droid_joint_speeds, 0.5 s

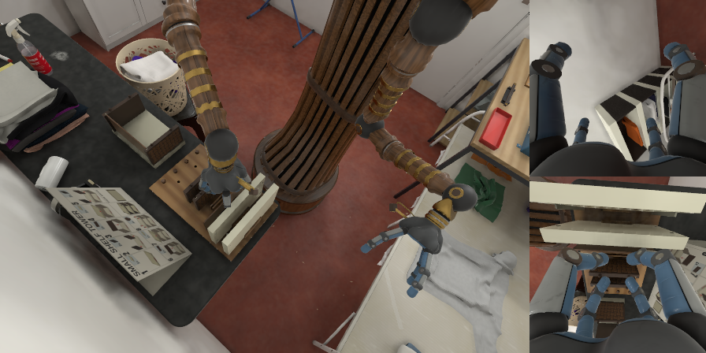R joints -1 90 -117 78 96 -64 104, 654 157 978, 0 0 -100, 89 -46 0, 53, tips 0 -36 178, 36 0 179, 0 36 179, -36 0 179. L joints 26 -8 49 123 53 -86 -21, 381 665 1001, 81 14 -57, -40 -59 -71, 195, tips 0 110 179, 110 0 179, 0 -110 179, -110 0 179. Torso joints 478. Base. Camera 823 462 1803, -34 -29 -90, -80 60 10

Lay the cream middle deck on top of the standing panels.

[-0.16, -0.05, 0.04, -0.12, -0.01, -0.03, 0.17, 0.73, 0.000, 0.000, 0.000, 0.000, 0.000, 0.000, 0.000, 0.000, 0.000, 0.000, 0.000, 0.000, -0.01, 0.01, 0.02, 0.02, -0.01, -0.02, 0.02, 0.00, 0.000, 0.000, 0.000, 0.000, 0.000, 0.000, 0.000, 0.000, 0.000, 0.000, 0.000, 0.000, -0.011, 0.000, 0.000, 0.000]
